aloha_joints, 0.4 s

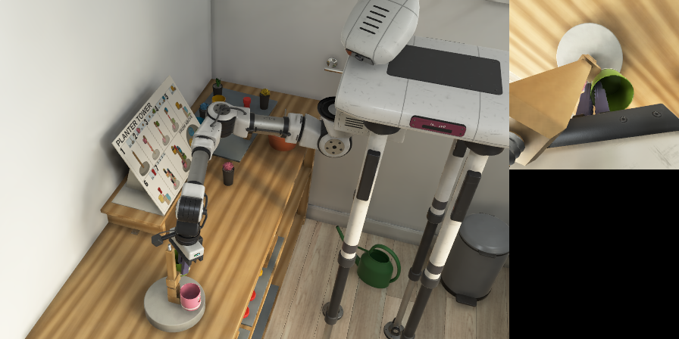R joints -10 98 -96 93 -88 78 51, 563 479 921, 8 11 -99, 79 -61 0, 6. Torso joints 653. Base. Camera 129 1384 2164, 19 -73 -66, -96 -29 4
[-0.176, 1.712, -1.683, 1.622, -1.543, 1.362, 0.886, 0.05, 0.653, 0.000, 0.000, 0.000]

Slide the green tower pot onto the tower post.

[-0.177, 1.702, -1.694, 1.623, -1.554, 1.350, 0.889, 0.41, 0.653, 0.000, 0.000, 0.000]
